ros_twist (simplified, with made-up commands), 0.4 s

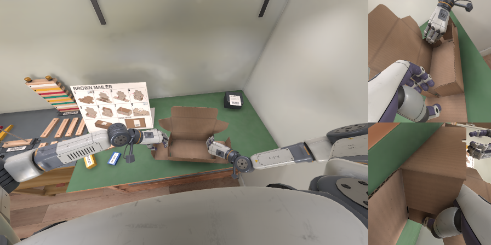R 420 -225 47, 85 -15 -50, 18 98 1, 0, tips 15 40 123, 21 51 126, 4 51 125, -12 51 121, -28 49 109. L 403 72 117, 3 -13 -99, -21 97 -13, 35, tips 15 -21 124, 21 -72 125, 4 -72 126, -13 -72 122, -27 -74 109. Base. Head -9 54. Camera 120 -10 704, 58 -9 -81, -15 -99 0

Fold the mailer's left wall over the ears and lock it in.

right_twist: {linear: {x: 0.000, y: 0.000, z: 0.000}, angular: {x: 0.00, y: 0.00, z: 0.00}}
right_gripper: {position: 0.000}
right_thumb: {thumb_x: 0.000, thumb_y: 0.000, thumb_z: 0.000}
right_index: {index_x: 0.000, index_y: 0.000, index_z: 0.000}
right_middle: {middle_x: 0.000, middle_y: 0.000, middle_z: 0.000}
right_ring: {ring_x: 0.000, ring_y: 0.000, ring_z: 0.000}
right_little: {little_x: 0.000, little_y: 0.000, little_z: 0.000}
left_twist: {linear: {x: 0.052, y: 0.086, z: -0.004}, angular: {x: -0.09, y: -0.02, z: -0.76}}
left_gripper: {position: 0.035}
left_thumb: {thumb_x: 0.000, thumb_y: 0.000, thumb_z: 0.000}
left_index: {index_x: 0.000, index_y: 0.000, index_z: 0.000}
left_middle: {middle_x: 0.000, middle_y: 0.000, middle_z: 0.000}
left_ring: {ring_x: 0.000, ring_y: 0.000, ring_z: 0.000}
left_little: {little_x: 0.000, little_y: 0.000, little_z: 0.000}
cmd_vel: {linear: {x: 0.000, y: 0.000}, angular: {z: 0.000}}
head: {pan: 0.00, tilt: 0.00}
